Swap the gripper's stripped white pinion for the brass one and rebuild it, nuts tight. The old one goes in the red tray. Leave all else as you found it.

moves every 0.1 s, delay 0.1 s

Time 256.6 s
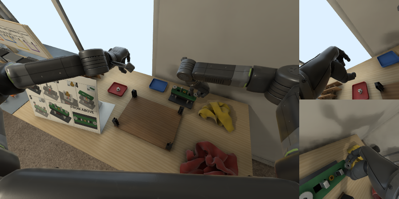C556 R565631348500600499599500515021t515529624i524564626m507566626r491541558l479539553e603560300 L473593362508593535476536410026t515482625i515425626m506457574r490460566l479461560e388557296 E502555

R501499498500444500500t500497500i500503500m500503500
R501499499500443500500e535485471
R500499500500444501500
R500499500500443501500i500501500r500500501l501500501e534487464
R500499499500444501500t500504500i499496500m500495499r499499508l500500506
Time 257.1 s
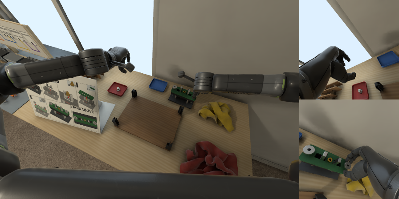C556 R565631348500600499544501590027t515526624i524567626m507569626r491541558l478539553e619553286 L472592363508593535476536410026t515482625i515425626m506457574r490460566l479461560e388557297 E502555

R501499498501446501500t500506500i499494500m500493499
R501498499501451501500i500494500m500493499l500500505e515485479
R500498499501480501500t500505500i500499500m500499500e506500490
R499498500500519501500t500502499i500496499m500498499
R499499499500547501500t500508497i499495498m499496498r500501498l500501498
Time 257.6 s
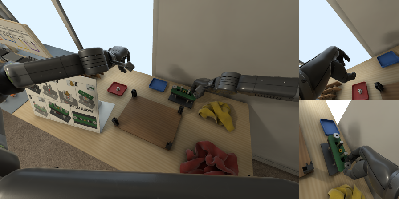C556 R565631348500600499480501598020t515530625i524564626m507565626r490540566l479539560e625551278 L472592363508593535476536410026t515482625i515425626m506457574r490460566l479461560e387557297 E502555

R499499500501556500500t501511497i499492498m499492497r500500497l501500497e478515529
R500498500501557499500t502511497l501501497
R500498500500556499500r500500497l501501497e467511536
R500498499500557499500r500500497e463508536
R500498499500556499500t502510497i498495498m500495498e463507532
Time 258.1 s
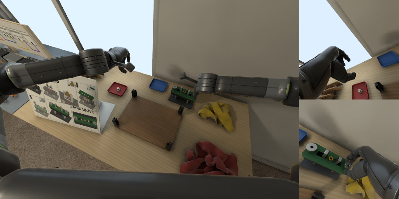C556 R565631348499600500568501573018t515530624i524562626m506564625r490540563l479540556e612558293 L472592363508593535476536410026t515482625i515425626m506457574r490460566l479461560e388557297 E502555

R500498499500557499500t500505499i499498499m500498499r500499500
R500498499500555499500t499500500i500501500m500501500r500500502l500499501e466515522
R500498499500525499500t500499500m500501500
R500499499500483500500t500498500i500502500m500502500
R501499498500453500500t501497500i500502500m500502500e526485484
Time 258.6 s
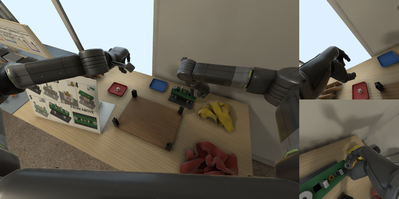C556 R565631348500600500599499511021t514529624i525564626m506566626r490540563l479539556e602562300 L473593362508593535476536410026t515482625i515425626m506457574r490460566l479461560e388557296 E502555

R501499498500445500500t500497500i500503500m500503500
R501499499500444500500m500501500
R500499499500444500500t500499500i500503500r500500501l500500501e534486469
R500499499500443500500r500500502l500500502
R500499499500443501500t501502500i499497500m500498500r500500503l500500503
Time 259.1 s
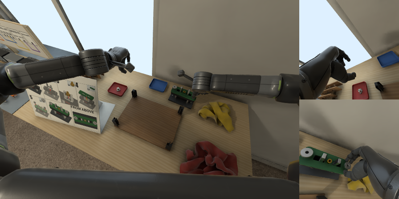C556 R565631348501600500549500587027t514526624i524567626m506568626r490540564l478539557e618554287 L472593363508593535476536410026t515482625i515425626m506457574r490460566l479461560e388557297 E502555

R500499498500446501500t501506500i499493500m500494500e525488468
R500498498500448501500e515482479
R500498499501458501500t500505500i500498499m500494499
R500498500501477501500t499500500i500495499m500498499
Rt500505498i499494498m500497498r500500499
